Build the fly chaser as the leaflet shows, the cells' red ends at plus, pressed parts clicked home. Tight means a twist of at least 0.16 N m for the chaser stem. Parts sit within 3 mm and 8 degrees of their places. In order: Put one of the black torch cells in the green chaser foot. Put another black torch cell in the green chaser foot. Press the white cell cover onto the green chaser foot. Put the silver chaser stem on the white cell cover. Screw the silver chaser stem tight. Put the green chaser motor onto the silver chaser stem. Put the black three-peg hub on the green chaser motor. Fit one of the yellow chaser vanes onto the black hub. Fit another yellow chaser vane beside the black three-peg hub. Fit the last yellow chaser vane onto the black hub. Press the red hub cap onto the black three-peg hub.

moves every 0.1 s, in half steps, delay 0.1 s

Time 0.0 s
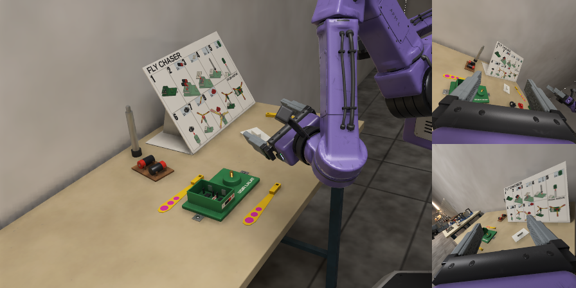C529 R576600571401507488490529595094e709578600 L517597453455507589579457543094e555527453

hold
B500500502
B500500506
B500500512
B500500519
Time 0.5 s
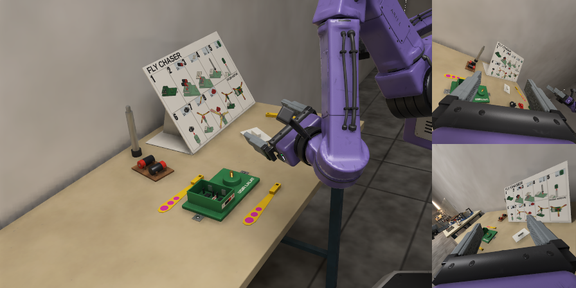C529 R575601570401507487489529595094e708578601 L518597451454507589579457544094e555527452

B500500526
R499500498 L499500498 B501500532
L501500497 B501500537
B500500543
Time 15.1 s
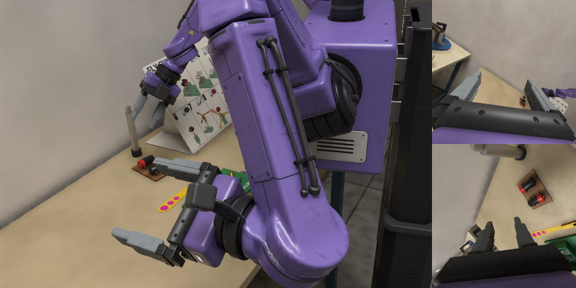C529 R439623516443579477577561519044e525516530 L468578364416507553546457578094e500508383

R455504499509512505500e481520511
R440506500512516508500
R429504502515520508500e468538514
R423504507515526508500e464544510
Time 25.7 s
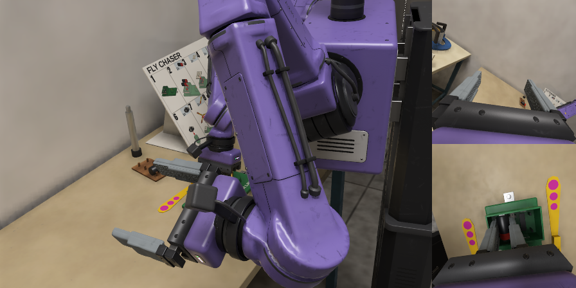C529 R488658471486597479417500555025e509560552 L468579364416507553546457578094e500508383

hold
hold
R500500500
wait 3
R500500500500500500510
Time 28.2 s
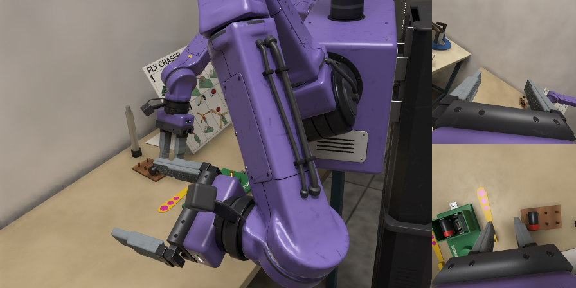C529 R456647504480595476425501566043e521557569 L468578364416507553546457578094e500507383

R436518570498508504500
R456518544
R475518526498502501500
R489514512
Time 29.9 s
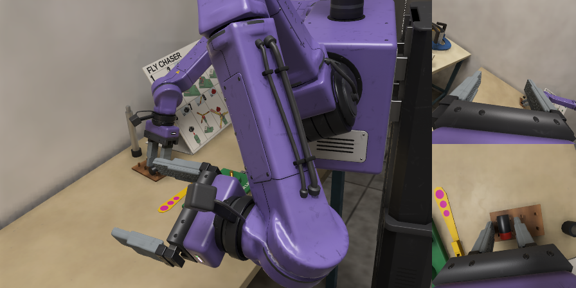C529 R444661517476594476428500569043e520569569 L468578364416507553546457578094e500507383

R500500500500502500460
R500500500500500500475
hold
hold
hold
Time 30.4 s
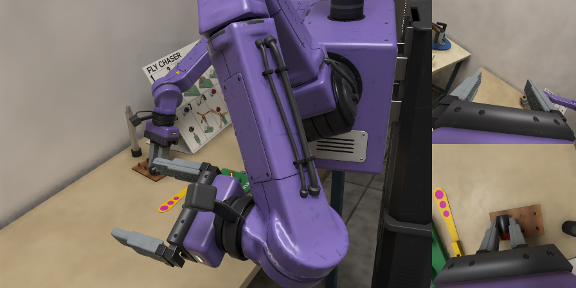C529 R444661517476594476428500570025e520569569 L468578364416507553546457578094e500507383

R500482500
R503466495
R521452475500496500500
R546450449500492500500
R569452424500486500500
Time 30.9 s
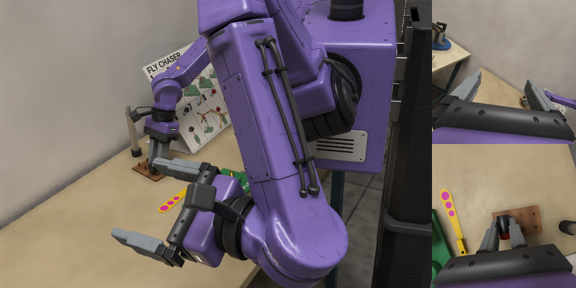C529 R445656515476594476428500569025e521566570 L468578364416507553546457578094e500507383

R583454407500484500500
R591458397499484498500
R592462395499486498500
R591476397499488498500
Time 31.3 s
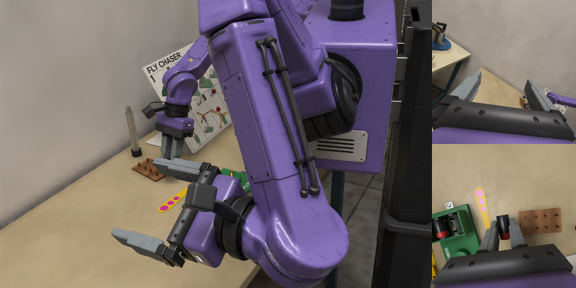C529 R461647498478594473422499562025e521558569 L468578364416507553546457578094e500507383

R587490404499488498500
R575504419499490498500
R560514434499492498500
R539520457
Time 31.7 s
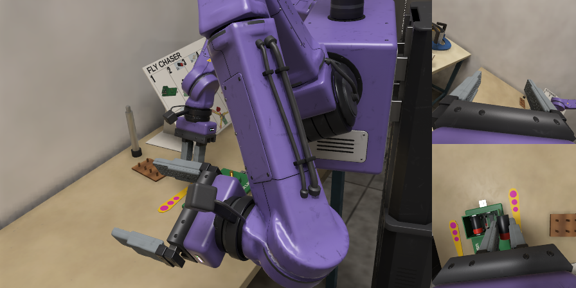C529 R475646482481594472418500557025e517556564 L468578364416507553546457578094e500507383

R523522475
R509516489500498500500
R505508496
hold
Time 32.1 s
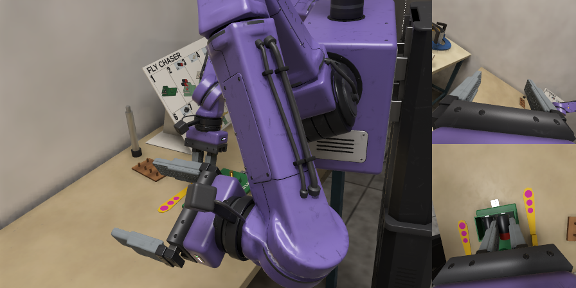C529 R479649477481594471417500555025e515557562 L468578364416507553546457578094e500507383

hold
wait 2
R498502501
R498506501
R498510501
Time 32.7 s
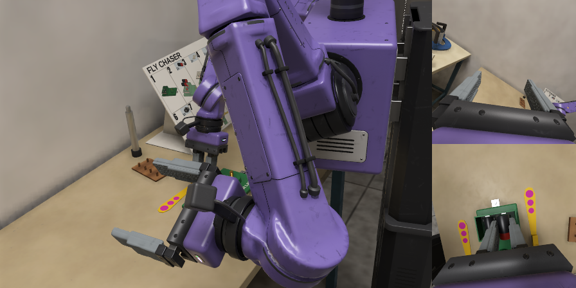C529 R479649477481594471417500555025e515558562 L468578364416507553546457578094e500507383

R500512500
R500512500
R500510500
R500510500
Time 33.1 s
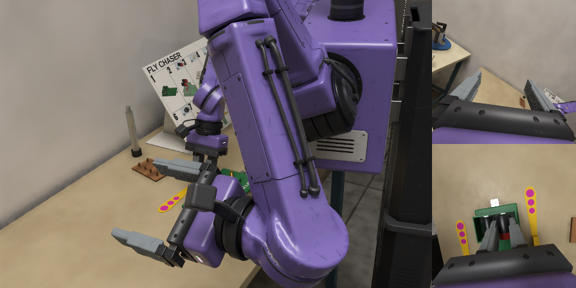C529 R479651477482594471416500555025e515559562 L468578364416507553546457578094e500507383

R500510500
R500510500
R500510500
R501510502
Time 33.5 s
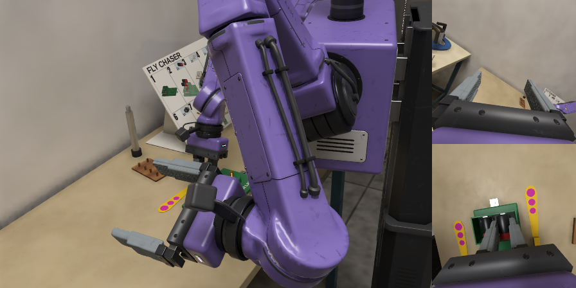C529 R479654477481594471417500555025e514560561 L468578364416507553546457578094e500507383

R501512502
R501512502
R500510500
R500510500
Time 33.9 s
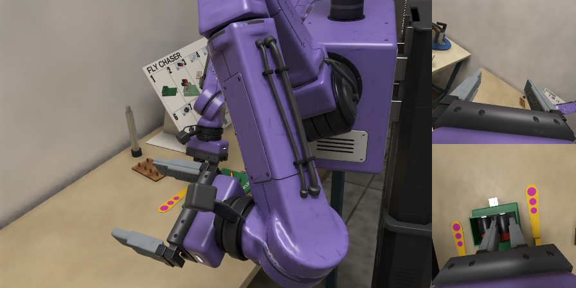C529 R479656477481594471417500555025e514561561 L468578364416507553546457578094e500507383

R500510500
R500512500
R500514500
R500516500
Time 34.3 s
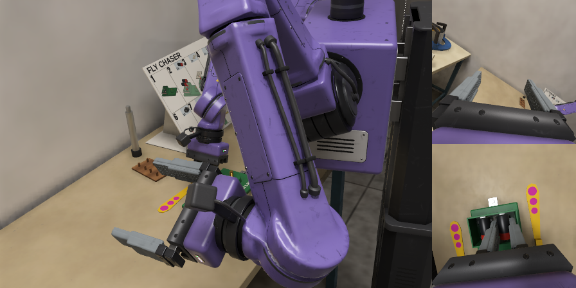C529 R479657477481594471417500555025e514562561 L468578364416507553546457578094e500507383

R500518500
R500516500
R500516500
hold
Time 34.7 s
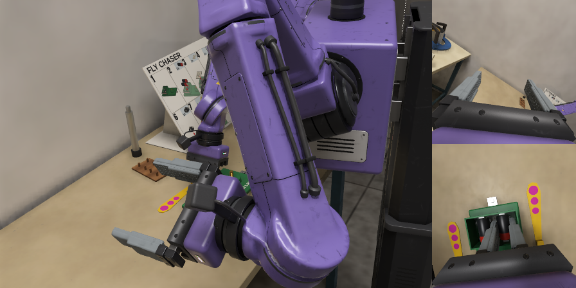C529 R479659477481594471417500555025e513563561 L468578364416507553546457578094e500507383

hold
R501510502
R501504502
R500500500
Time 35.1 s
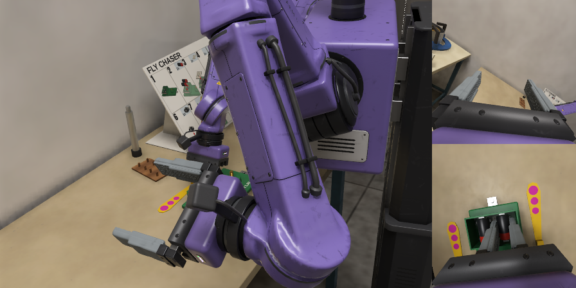C529 R479659477481594471417500555025e513563561 L468579364416507553546457578094e500508383

R500496500
hold
hold
hold
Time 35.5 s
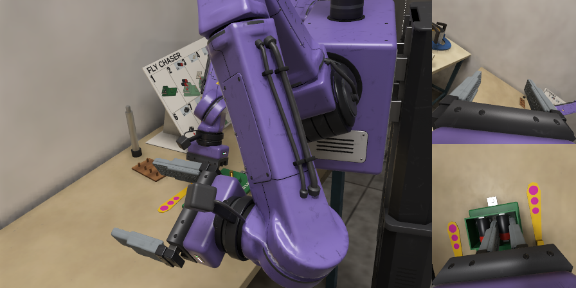C529 R479658477482594471416500555025e513563560 L468578364416507553545457578094e500507383

R500496500500502500510
R500496500500502500506
hold
hold
hold
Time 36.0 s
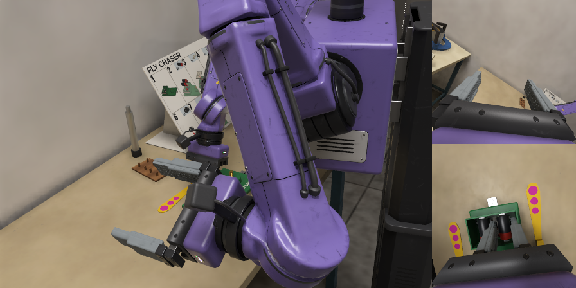C529 R479658477481594471417500556031e513563561 L468578364416507553546457578094e500507383

hold
hold
R502482499
R503462503
R508446516500502500500
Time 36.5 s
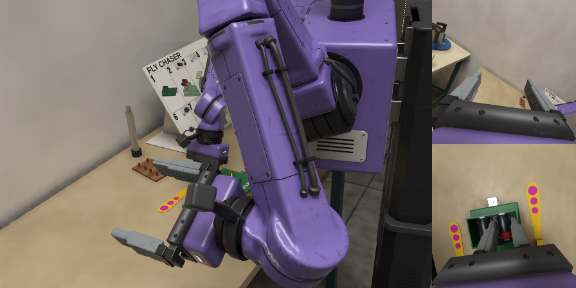C529 R479656477481594471417500556031e514562561 L468578364416507553546457578094e500507383

R516446538500508500505
R532454575501514502500
R544464609501520502508
R551476635501524502500
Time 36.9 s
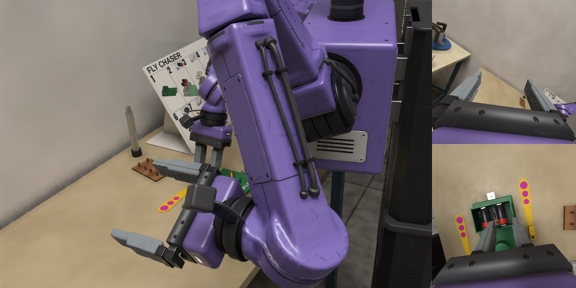C529 R484647489478594473421499562044e524554571 L468579364416507553546457578094e500507383

R551486645500526500508
R545496650500528500500
R541506651500528500508
R541514651500526500500
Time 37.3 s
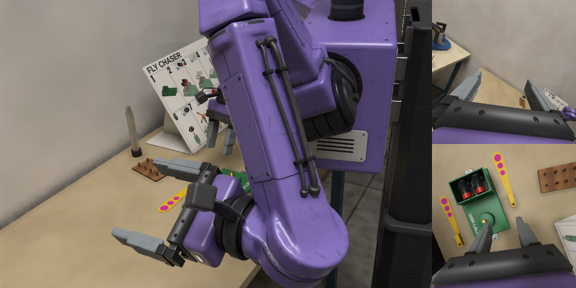C529 R492645515473593477432499574060e550554587 L468578364416507553546457578094e500507383

R545522647500524500504
R554522633500522500500
R561520613500522500500
R567516598500520500500e695638462
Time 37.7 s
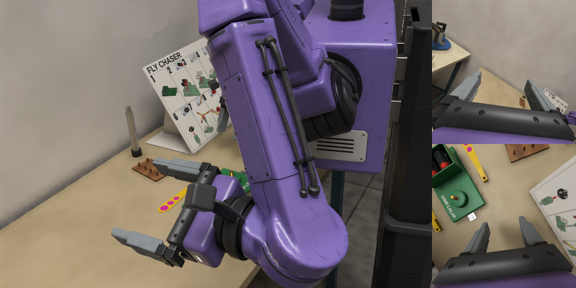C529 R500648539469593480443499582064e583566592 L468578364416507553546457578094e500507383

R575516596499520498500e691644426
R583516600499520498500e670608404
R581518594500518497500e633566407
R566518575502514499500
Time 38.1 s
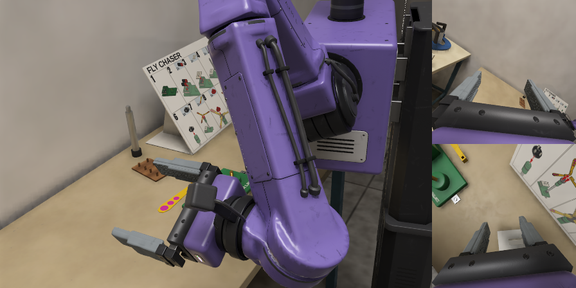C529 R513650555466592482453500588064e614587577 L468578364416507553546457578094e500508383

R545522551502510499500
R524522529
R512516514
R505508506500502497500
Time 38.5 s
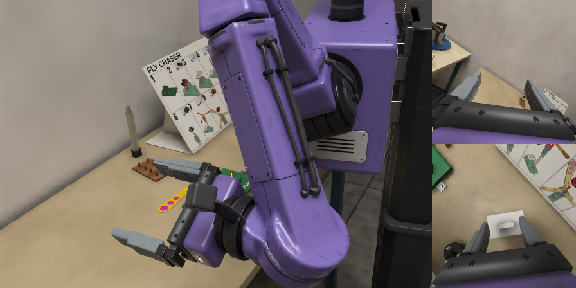C529 R519653562466592483457500590064e621589571 L468578364416507553546457578094e500508383

hold
hold
hold
R498510501
R498522501501500502500
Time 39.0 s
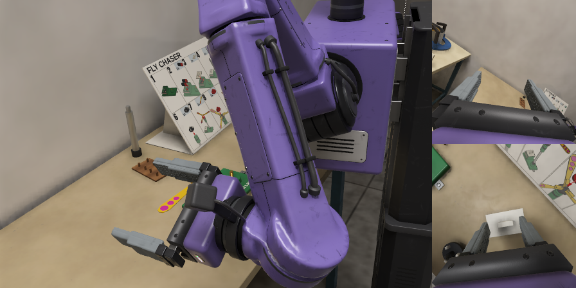C529 R519654562466593484457501591064e621589571 L468578364416507553546457578094e500508383

R498534501
R500538500
R500534500
R501526502
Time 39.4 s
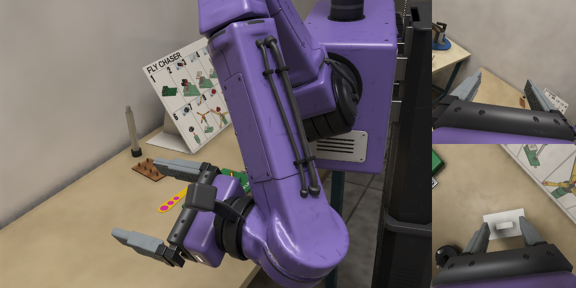C529 R519659562466593484457500591064e620590572 L468578364416507553546457578094e500508383

hold
hold
hold
R500500500502500499460
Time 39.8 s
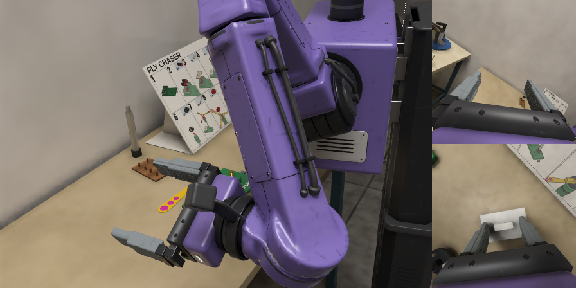C529 R519662562466593484457500590064e619590572 L468578364416507553546457578094e500508383

R500500500502500499460
R499500498500500500460
R500500500500500500490
R500500500500500500490
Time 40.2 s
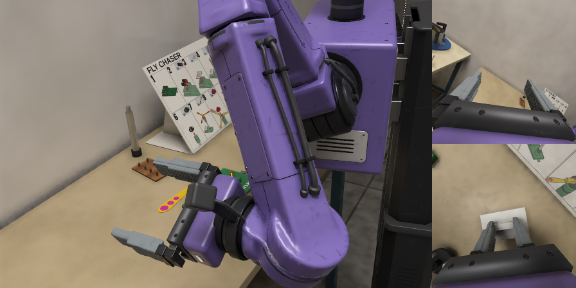C529 R519662562466593484457500590039e619590572 L468578364416507553546457578094e500508383

R500500500500500500490
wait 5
R496488493500496500500
R489474481500492500500
R471464456502484499500
R452460428503476500500
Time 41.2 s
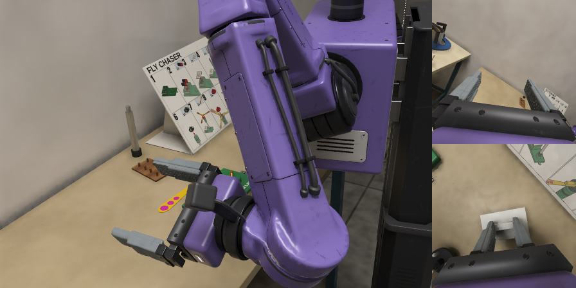C529 R518659560467593483455500589039e617589575 L468578364416507553546457578094e500508383

R437460406503470500500
R431460393500468500500
R438462398500470500500
R448464403500474500500e322354550
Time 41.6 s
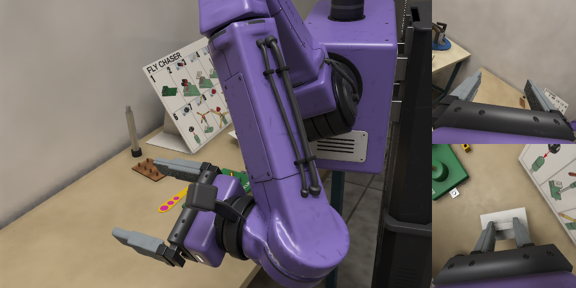C529 R507652544470593479440498580039e593575590 L468578364416507553545457578094e500508383

R453464401497478500500
R456464385496476501500
R457462371496476501500
R463468359496476501500
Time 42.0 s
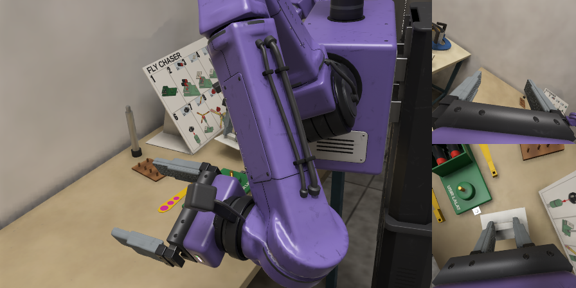C529 R500647529473593476430498572039e571558591 L468578364416507553545457578094e500508383

R465478352496478501500
R463488351496482501500
R463496353496484501500
R461502363496488501500
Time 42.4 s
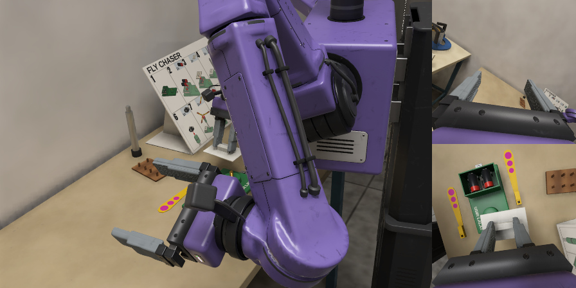C529 R493643504477593472421499562039e542549582 L468578364416507553545457578094e500508383

R462508373496490501500
R465512393497492500500
R472514417
R481518446
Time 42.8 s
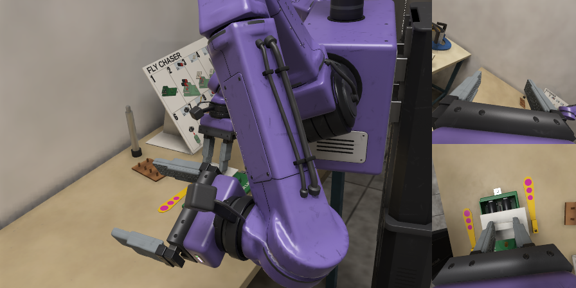C529 R486645480480593470417500556039e519552564 L468579364416507553545457578094e500508383

R488518471
hold
R497506497498498501500
hold
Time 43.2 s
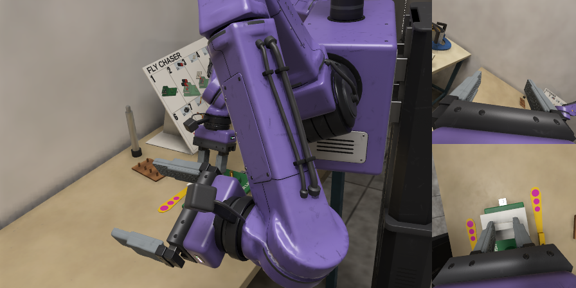C529 R484647475480593469417500555039e516554561 L468579364416507553545457578094e500508383

hold
hold
R501502502500502497500
R501506502502502496500
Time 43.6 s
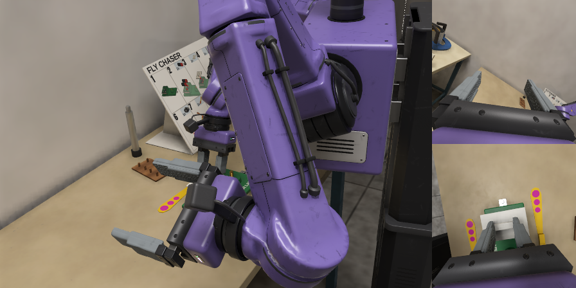C529 R484648475480593469416500555039e516554561 L468579364416507553546457578094e500508383

R503510500503502495500
R503510500503502495500
R503510500503502495500
R500510500
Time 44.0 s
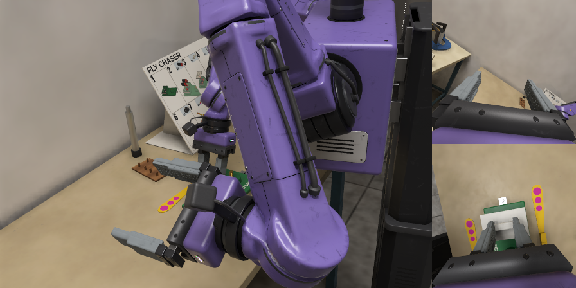C529 R484649475482594470417502556039e515555560 L468579364416507553546457578094e500508383

R500510500
R500510500
R497506500
R492504499
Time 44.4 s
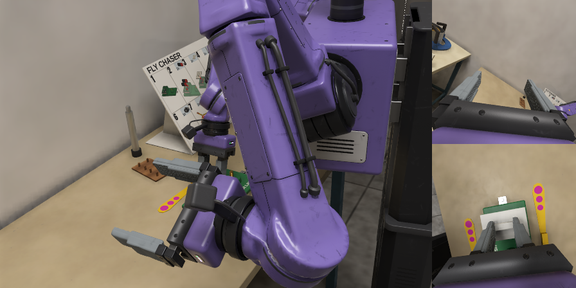C529 R484651475483594471417502556039e514556560 L468578364416507553546457578094e500508383

R489504499
R490504498
R490504498497500505500
R493506498495500509500
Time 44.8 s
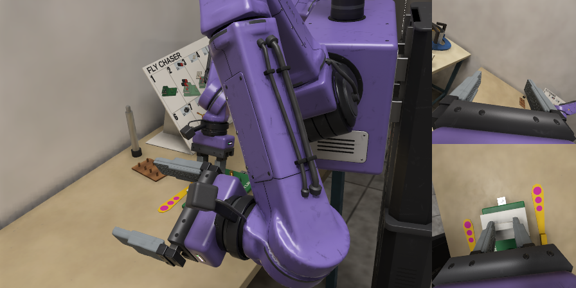C529 R483651475483594471417502556039e514556559 L468578364416507553546457578094e500508383

R497508500
R500510500
R500514500
R500518500
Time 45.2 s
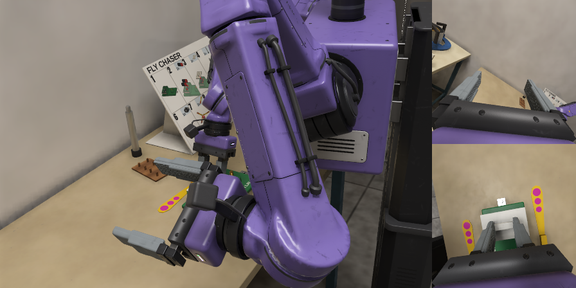C529 R484651475479593469417500556039e515556561 L468578364416507553546457578094e500508383

R500522500
R500524500
hold
hold
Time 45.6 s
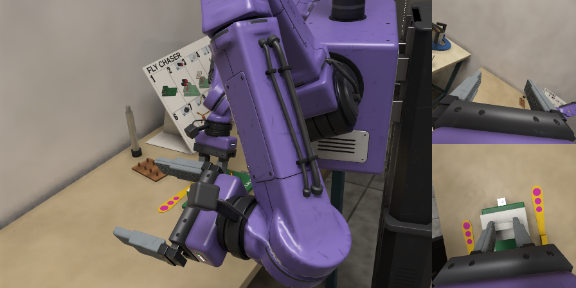C529 R484651475478592468417500556039e515557561 L468578364416507553546457578094e500508383

R500516500
R500510500
R500502500
R499496498
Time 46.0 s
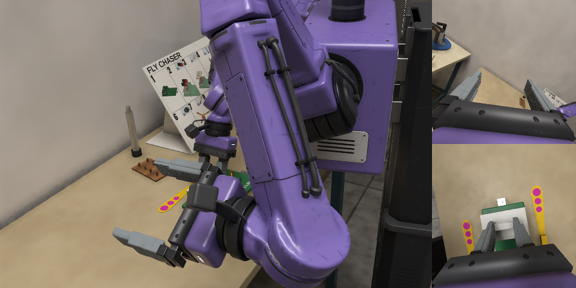C529 R484651475478592469417500556039e515557561 L468579364416507553546457578094e500508383

R499494498
hold
hold
R499496498500500500515
R499498498
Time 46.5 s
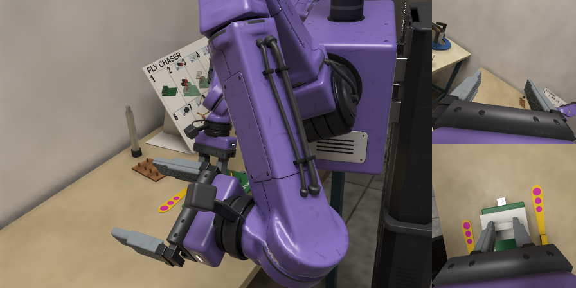C529 R484651475479593469417500556039e515556561 L468578364416507553546457578094e500508383

R500500500
hold
hold
hold
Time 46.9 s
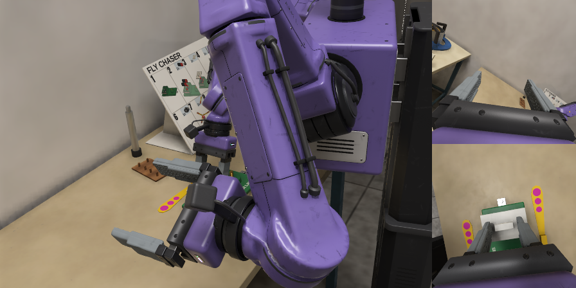C529 R484651475479593469417500556054e515556561 L468578364416507553546457578094e500508383

R500500500
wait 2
R498482501
R495466507500498500500
R476450531507490499500
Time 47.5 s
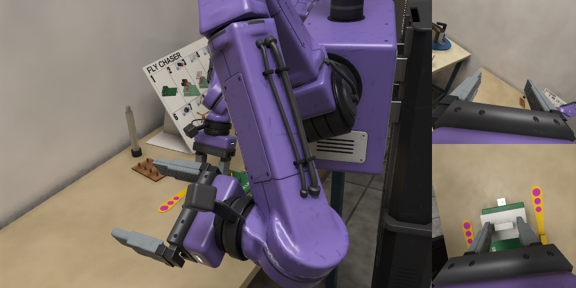C529 R483650475479593469417500556054e515556561 L468578364416507553546457578094e500508383

R454446560513480500500
R430442585518470500500
R418442598520466499500
R413440604522464498500
